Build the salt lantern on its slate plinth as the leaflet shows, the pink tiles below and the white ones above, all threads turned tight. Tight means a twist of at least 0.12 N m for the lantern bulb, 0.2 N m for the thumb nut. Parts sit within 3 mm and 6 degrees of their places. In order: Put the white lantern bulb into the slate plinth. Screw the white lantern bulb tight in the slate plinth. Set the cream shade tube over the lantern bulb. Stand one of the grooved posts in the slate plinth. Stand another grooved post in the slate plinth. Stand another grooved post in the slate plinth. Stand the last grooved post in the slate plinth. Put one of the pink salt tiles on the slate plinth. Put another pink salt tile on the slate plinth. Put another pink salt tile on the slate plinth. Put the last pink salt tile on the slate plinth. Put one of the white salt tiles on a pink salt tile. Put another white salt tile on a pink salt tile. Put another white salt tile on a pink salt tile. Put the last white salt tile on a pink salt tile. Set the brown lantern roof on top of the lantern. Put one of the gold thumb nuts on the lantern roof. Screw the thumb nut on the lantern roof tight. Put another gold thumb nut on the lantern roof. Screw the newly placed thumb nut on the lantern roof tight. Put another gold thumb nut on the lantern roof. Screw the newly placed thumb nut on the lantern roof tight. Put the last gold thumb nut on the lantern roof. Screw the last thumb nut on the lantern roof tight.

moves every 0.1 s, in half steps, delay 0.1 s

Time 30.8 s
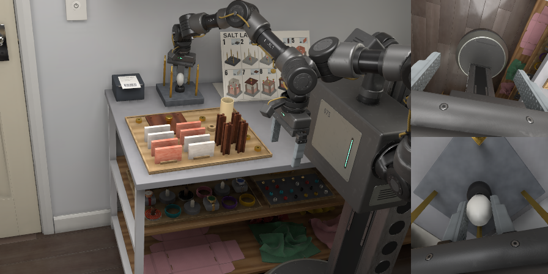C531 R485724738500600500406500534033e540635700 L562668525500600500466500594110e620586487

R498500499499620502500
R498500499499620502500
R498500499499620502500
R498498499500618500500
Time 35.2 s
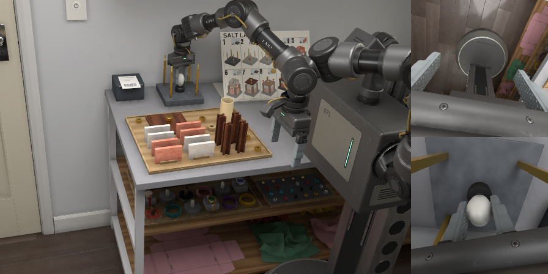C531 R485725738500600500415500447033e538632697 L562668524500600500466500594110e620586487

R498498499500620500500
R498498499500620500500
R498498499500620500500
R498498499500620500500
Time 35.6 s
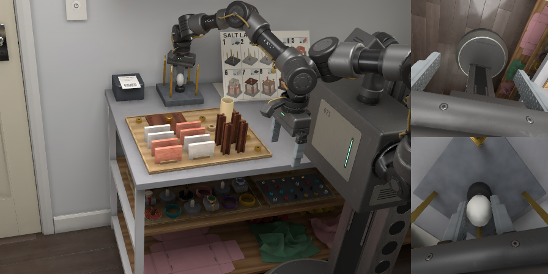C531 R485725738500600500406500533033e540636700 L562668524500600500466500594110e620586487

R498498499502620501500
R498498499500620503500
R498498499500618503500
R498498499500620500500
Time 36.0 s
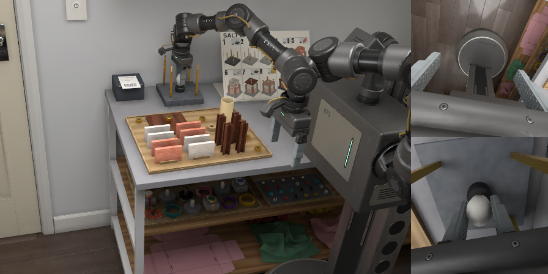C531 R485725738500600500467500594033e540640703 L562668525500600500466500594110e620586487

R498498499500620500500
R498498499502620501500
R498498499502618501500
R498498499500610500513
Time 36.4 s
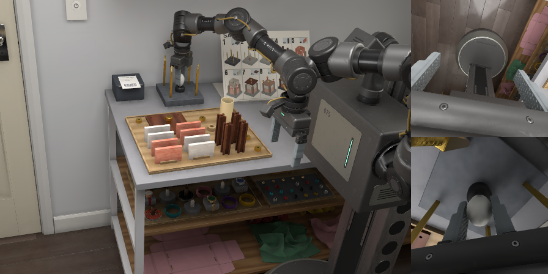C531 R485725738500600500553500585033e539646704 L562668524500600500466500594110e620586487

R498498499500570500500
R498498499500528500500
hold
hold
